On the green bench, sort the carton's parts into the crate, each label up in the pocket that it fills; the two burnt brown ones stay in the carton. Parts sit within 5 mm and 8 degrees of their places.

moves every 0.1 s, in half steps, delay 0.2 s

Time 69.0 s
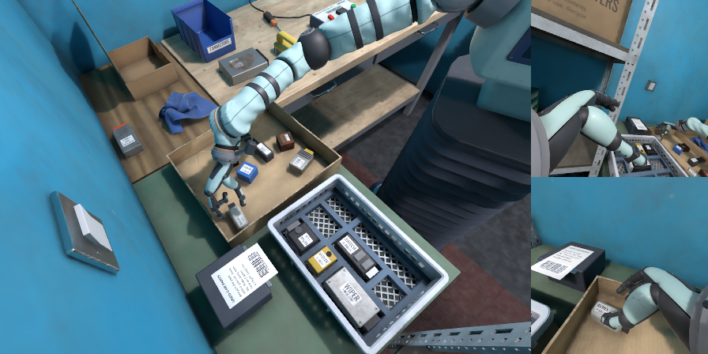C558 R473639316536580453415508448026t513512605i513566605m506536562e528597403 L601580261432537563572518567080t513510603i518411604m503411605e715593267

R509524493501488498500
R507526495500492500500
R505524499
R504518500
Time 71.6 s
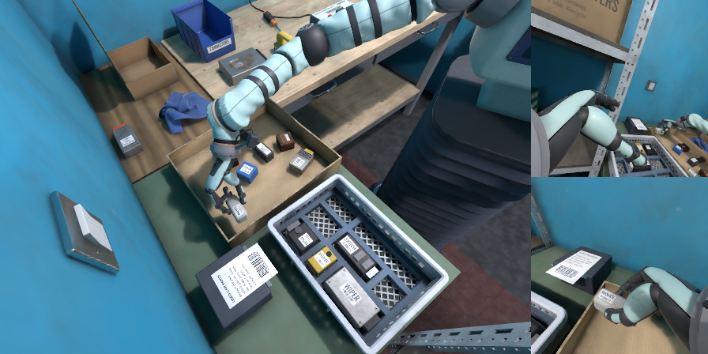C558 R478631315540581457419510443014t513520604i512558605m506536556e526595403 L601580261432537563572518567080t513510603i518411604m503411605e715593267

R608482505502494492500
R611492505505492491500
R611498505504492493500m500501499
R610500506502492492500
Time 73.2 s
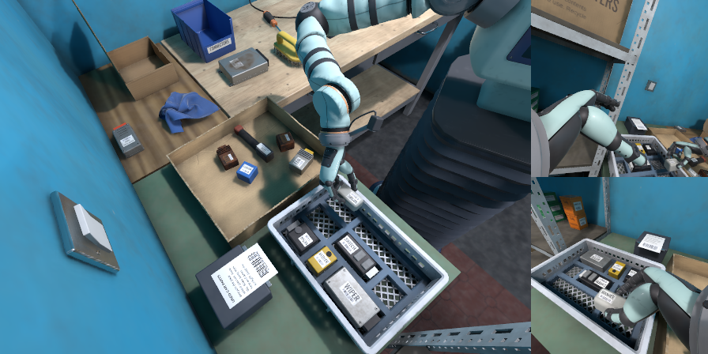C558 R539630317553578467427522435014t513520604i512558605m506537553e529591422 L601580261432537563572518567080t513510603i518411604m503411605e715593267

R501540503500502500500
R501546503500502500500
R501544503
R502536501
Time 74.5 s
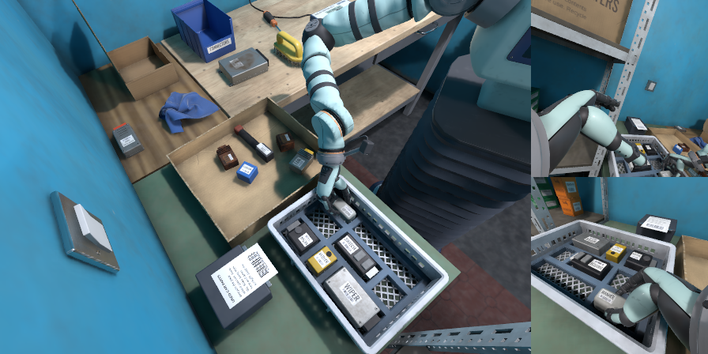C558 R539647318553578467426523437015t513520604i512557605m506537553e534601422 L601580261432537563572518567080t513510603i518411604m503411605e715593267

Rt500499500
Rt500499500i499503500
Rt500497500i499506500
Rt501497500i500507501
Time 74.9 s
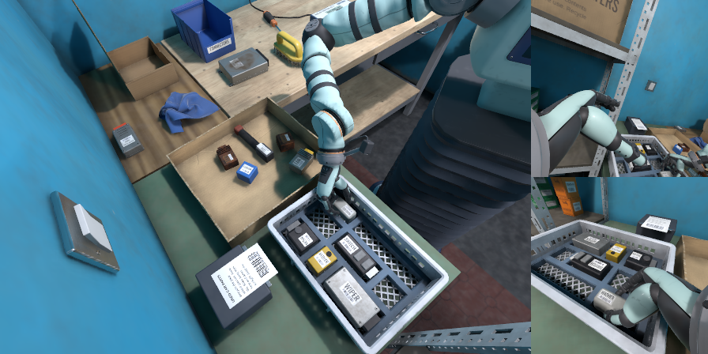C558 R539647318552578467426523437018t512517604i513558605m506537553e534601422 L601580261432537563572518567080t513510603i518411604m503411605e715593267

Rt501497500i500508501
Ri500508501
Rt500497499i499507500
Ri499507500
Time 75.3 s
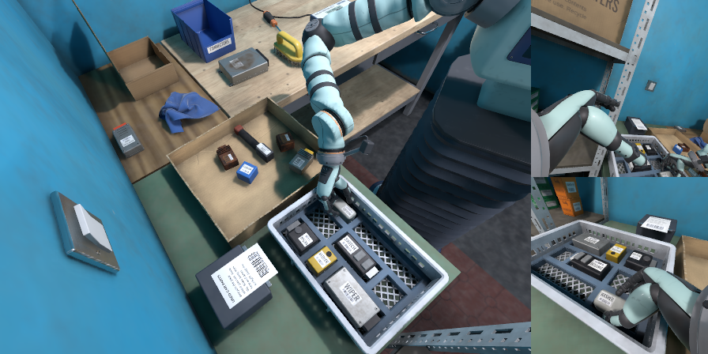C558 R539647318552578467426522437021t513515604i513560605m506537553e534601422 L601580261432537563572518567080t513510603i518411604m503411605e715593267

hold
Rt500496500i498506500
R501498503
R502496501
R502496501t500495501
R502496501t500496501i499504501
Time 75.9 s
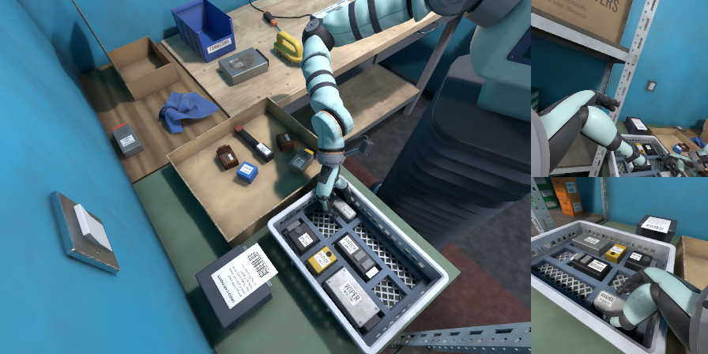C558 R539647317553578467426522436022t513515604i512564605m506537553e533601422 L601580260432537563572518567080t513510603i518411604m503411605e715593267

R502490501i499503501
R502468501
R501444503i500497500
R489426515499500502500i501495500
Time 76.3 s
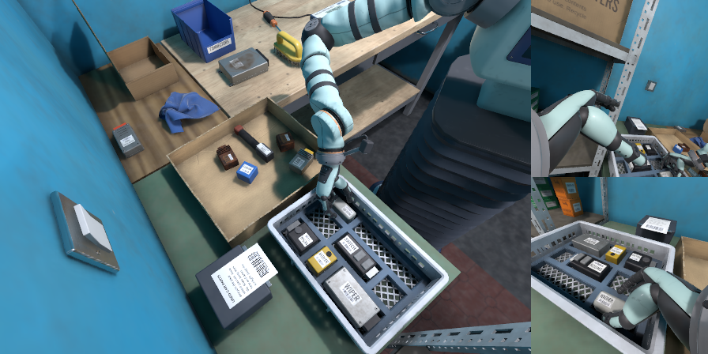C558 R539646317553578467426523437027t512513604i511568605m506537553e533601421 L601580260432537563572518567080t513510603i518411604m503411605e715593267

R476420530497502501500t500502500m500499504
R457438549496502500500i501498500m500500505e497438549
R442464563493500500500i501500500m500500505e509440561
R433482572493502500500t500502500m499500505e515442562
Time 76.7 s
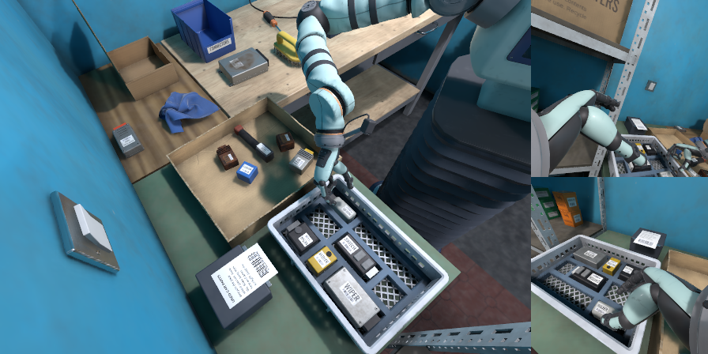C558 R536632320552578465425521437027t513511605i512564605m506537554e529590425 L601580260432537563572518567080t513510603i518411604m503411605e715593267

R430492575493502500500m499500504e521456559
R430498575492502502500m500500503
R431500573492502502500m500500502
R431500573493502500500
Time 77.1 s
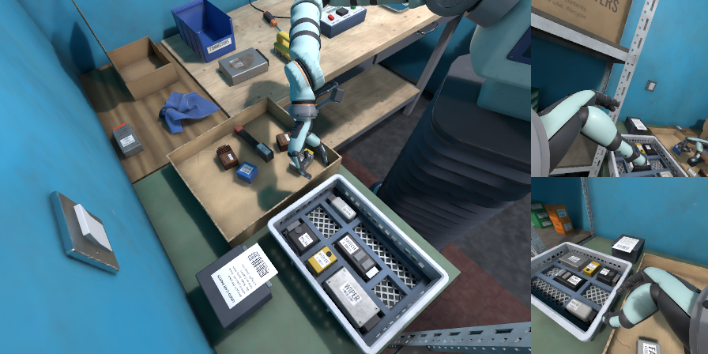C558 R521627335551577461425518437024t513514605i512564606m505537560e533577439 L601580261432537563572518567080t513510603i518411604m503411605e715593267

R431500573493504500500
R433508574493504500500
R433518574492502502500
R439532569494502503500
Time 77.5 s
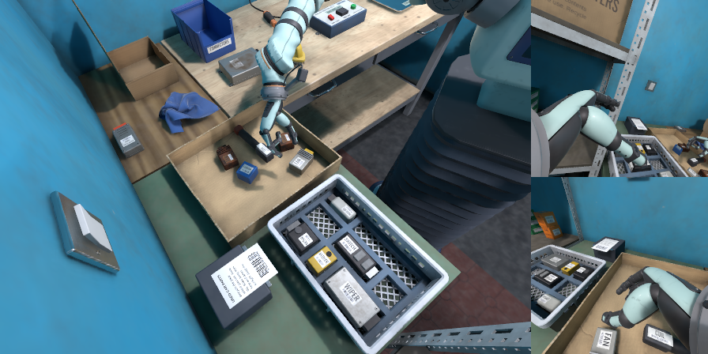C558 R507627349550575456423514437024t513514605i513564606m505537562e539579448 L601580261432537563572518567080t513510603i518411604m503411605e715593267

R447546559495502501500
R459548546
R473540530
R488522516
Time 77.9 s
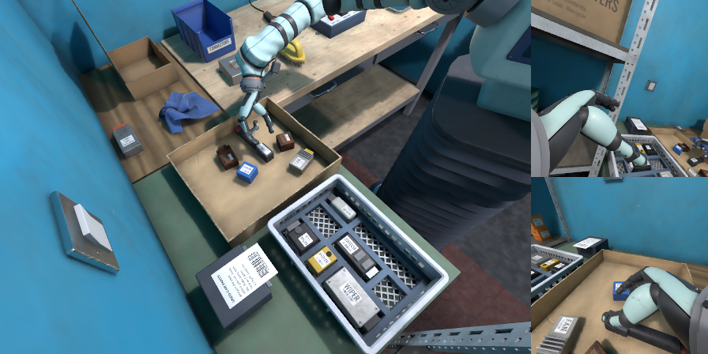C558 R491633366548572450422508438024t513514605i513564606m505537562e544590449 L601580261432537563572518567080t513510603i518411604m503411605e715593267

hold
hold
R504498500
hold
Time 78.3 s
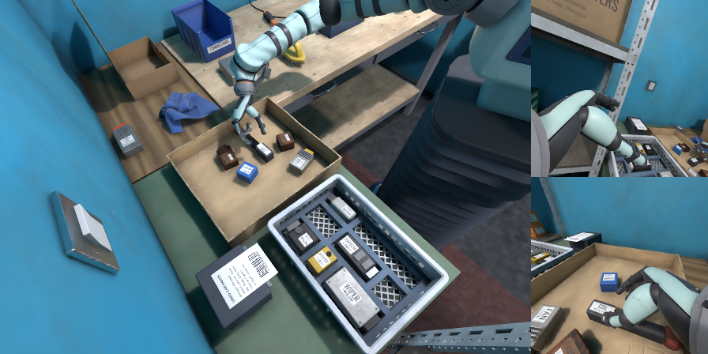C558 R487639371548572450422508438024t513514605i513564606m505537562e544595447 L601580261432537563572518567080t513510603i518411604m503411605e715593267

hold
R506510497498500499500t500498500i500502500
R511524493498498499500
R510528492
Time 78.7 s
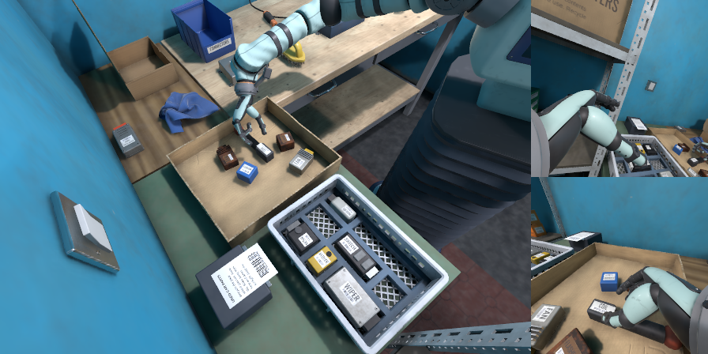C558 R487639371548572450422509438024t513514605i513564606m505537562e544595447 L601580261432537563572518567080t513510603i518411604m503411605e715593267

R507526495
R505520499t500499500
R504514500
R504506500
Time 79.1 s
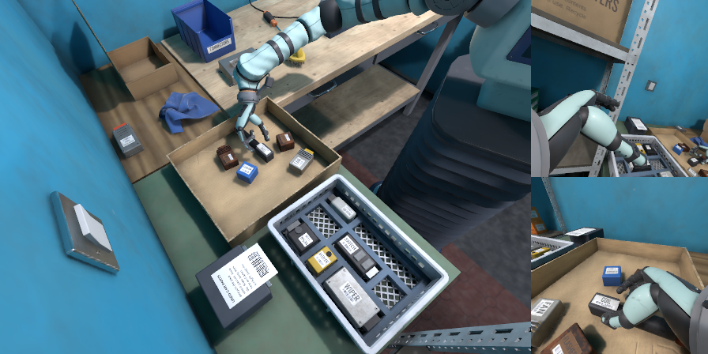C558 R489646369549571450423509437026t513513605i513566605m505537562e545599445 L601580261432537563572518567080t513510603i518411604m503411605e715593267

hold
hold
Rt500505500i500495500
hold
Rt500505500i500494500
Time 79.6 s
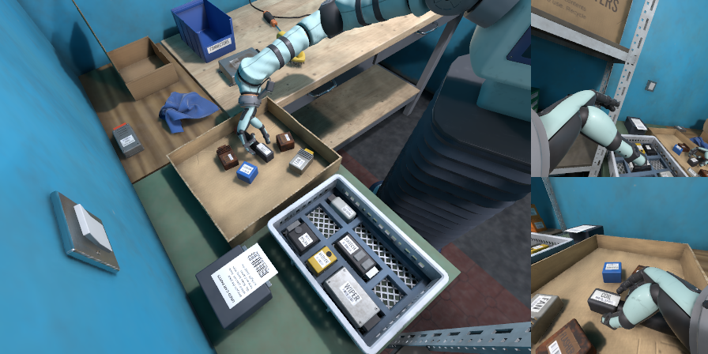C558 R489648369549571450423509437027t513512605i513566605m505537562e546600444 L601580261432537563572518567080t513510603i518411604m503411605e715593267

Rt500505500i500494500
Rt500505500i500494500
Ri500494500
Rt500501499i500497499
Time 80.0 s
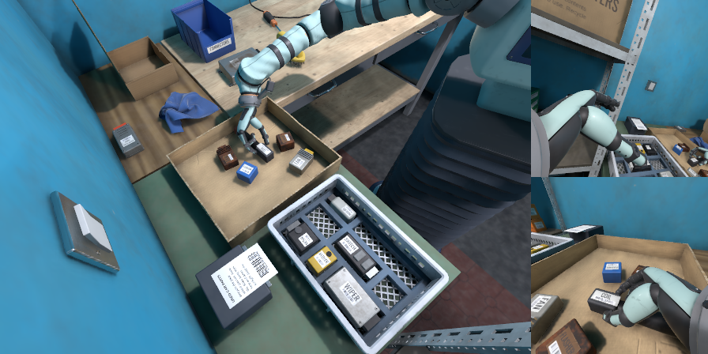C558 R489648369549572450423509437019t513517605i513560606m505537562e546600444 L601580261432537563572518567080t513510603i518411604m503411605e715593267

Rt501514497i502485496m500500499
Rt502527491i504473489m500500497
Rt504535485i506466483
R502486501502500504500m500500497
R503466499511500509500t506534485m500500497
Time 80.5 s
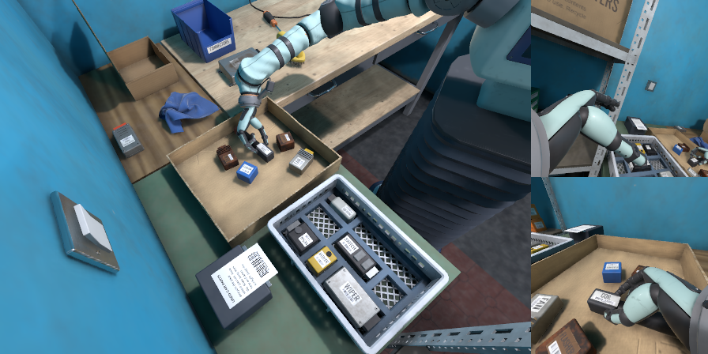C558 R489648369549572450423509437014t513520604i514557605m505537561e546600444 L601580261432537563572518567080t513510603i518411604m503411605e715593267

R503450499519500516500
R505440499523500520500t508534485m500500497
R510428494520500517500
R516410484
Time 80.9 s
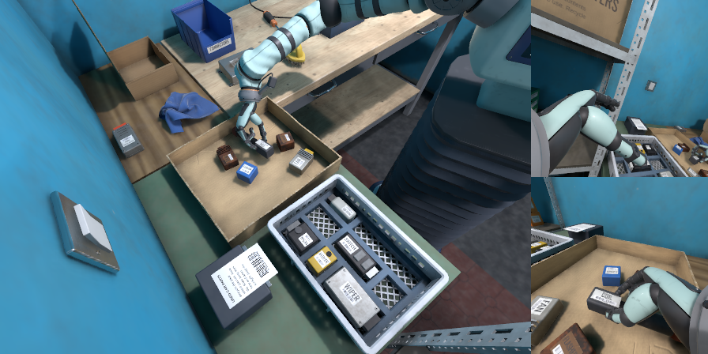C558 R489643369543578456422508438013t511521604i514556605m505537557e544593448 L601580261432537563572518567080t513510603i518411604m503411605e715593267

R532414465504500500500m500500498
R552436443
R566460427502502497500
R572480421m500501498
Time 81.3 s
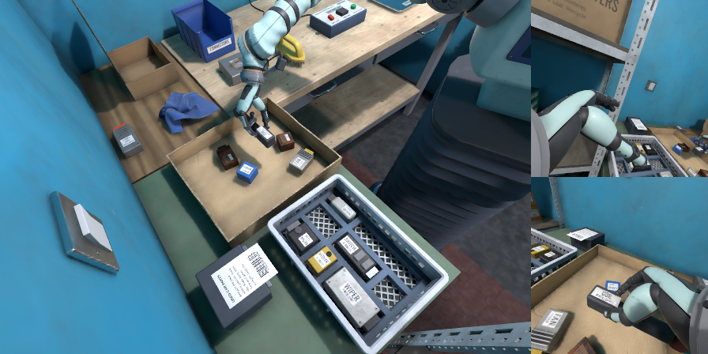C558 R492626365537585464421509439013t514521604i513556605m505537555e541576451 L601580261432537563572518567080t513510603i518411604m503411605e715593267

R573490420502502497500e469458458
R573494420500502496500e466476448
R572496421500502496500e468510451
R572496421502502497500e472550449 Le498502499
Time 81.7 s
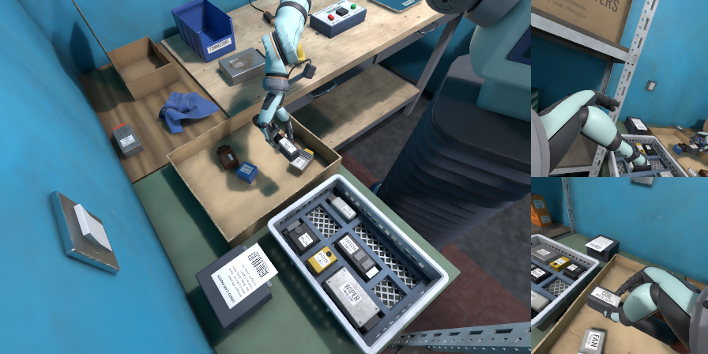C558 R507622348539585465420512441014t514521604i513556605m505537553e535564444 L601580261432537563572518567080t513510603i518411604m503411605e715593267

R573496420502502497500e473572443
R571494419501502498500e477578429
R574496418501502498500
R574494418502502497500
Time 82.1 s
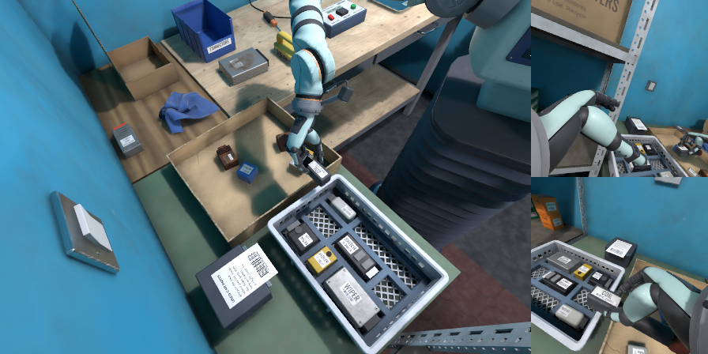C558 R523622330541585466420515442014t514521604i513556605m505538553e528572432 L601580261432537563572518567080t513510603i518411604m503411605e715593267

R574494418502502497500
R573496420501502498500
R574498421501502498500
R573500422502502497500
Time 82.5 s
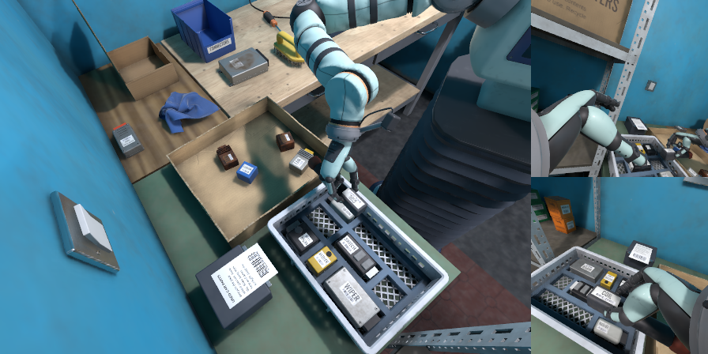C558 R539622311542584466419518444014t515521604i513556605m505538553e525587412 L601580261432537563572518567080t513510603i518411604m503411605e715593267

R571506423502502497500
R567518426501502498500t502534484
R557526438501502498500
R541530457
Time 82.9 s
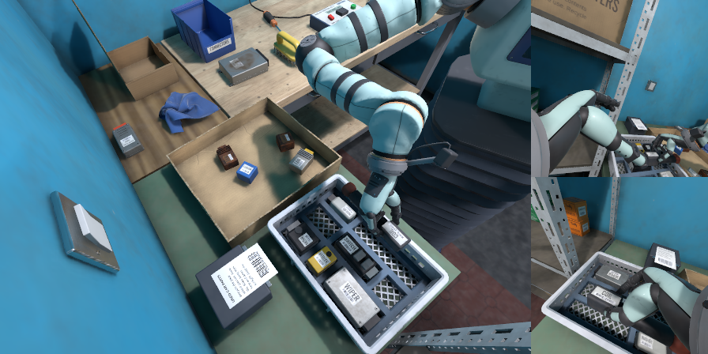C558 R554623293543584467419521446014t515521604i513556605m505538553e527596389 L601580260432537563572518567080t513510603i518411604m503411605e715593267

R525524477
hold
hold
hold
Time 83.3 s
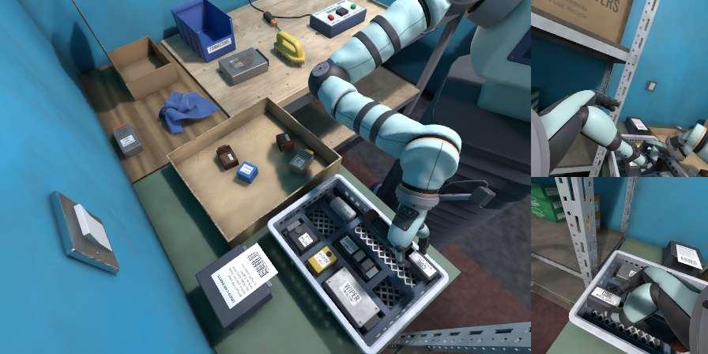C558 R564629282544584468418522447014t514521604i513556605m505538553e534601376 L601580260432537563572518567080t513510603i518411604m503411605e715593267

hold
hold
hold
R499498502
